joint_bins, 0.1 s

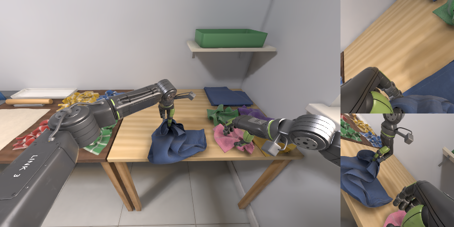R joints 41 76 -35 129 68 -52 22, 446 -241 936, 24 13 -96, 83 48 27, 35, tips 15 22 124, 21 72 125, 4 72 125, -13 73 122, -27 74 109. L joints 88 6 -88 60 67 -76 56, 610 -7 871, -21 1 -98, -98 1 21, 2, tips 14 -30 123, 21 -47 124, 7 -48 126, -12 -47 122, -28 -89 109. Torso joints 335. Base. Head -1 38. Camera 109 -3 1317, 79 -1 -61, -1 -100 0

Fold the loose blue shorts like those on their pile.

128 128 128 128 128 128 128 94 128 128 128 128 128 128 128 128 128 128 128 128 128 128 128 128 128 128 128 128 128 128 0 128 128 128 128 128 128 128 128 128 128 128 128 128 128 128 128 128 128 128 128 128
